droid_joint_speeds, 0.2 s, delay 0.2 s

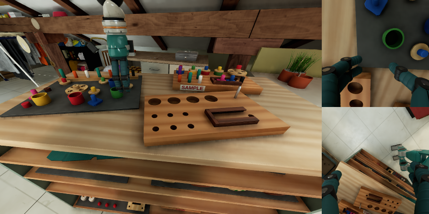R joints 92 88 -48 117 115 -107 -112, 360 -295 335, 0 1 -100, -98 21 0, 126, tips 0 -75 146, 12 74 147, -12 74 147. L joints 48 100 -55 122 -90 68 89, 333 409 77, -1 0 -100, 63 78 -1, 51, tips 0 35 145, 12 -33 147, -12 -33 147. Torso joints 472. Base. Head 46 36. Camera 169 63 239, 56 58 -59, 72 -70 0

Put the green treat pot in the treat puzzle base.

[0.00, 0.00, 0.00, 0.00, 0.00, 0.00, 0.00, 0.00, 0.000, 0.000, 0.000, 0.000, 0.000, 0.000, 0.000, 0.000, 0.000, 0.00, 0.23, 0.05, 0.01, 0.21, -0.02, -0.19, 0.60, 0.000, 0.000, 0.000, 0.000, 0.000, 0.000, 0.000, 0.000, 0.000, 0.000, 0.000, 0.000, 0.00, 0.00, 0.00]
